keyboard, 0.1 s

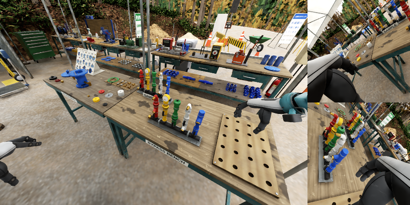R 368 336 307, 0 100 1, -22 -1 98, 70, tips 15 4 125, 24 89 125, 7 89 125. L -431 390 181, -1 97 26, 3 26 -97, 96, tips 15 12 123, 21 -106 124, 4 -106 125. Base. Head -8 38. Camera 619, 0 61 79, 100 0 0

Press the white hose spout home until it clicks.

-
